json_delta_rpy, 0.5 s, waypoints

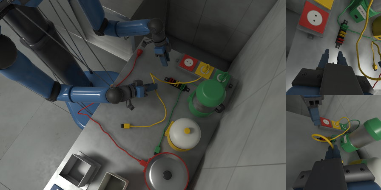R 512 76 148, 50 73 -46, 76 -13 63, 5. L 489 250 100, 41 -19 -89, 15 -95 27, 30. Base. Camera 701 -285 1174, -20 27 -94, 86 51 -4

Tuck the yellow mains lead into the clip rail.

{"right": {"position": {"x": -16.7, "y": 28.5, "z": -75.3}, "rotation": {"roll": -21.4, "pitch": -18.3, "yaw": -3.4}}, "left": {"position": {"x": -0.2, "y": -0.2, "z": -0.1}, "rotation": {"roll": 0.0, "pitch": 0.1, "yaw": 0.0}}}
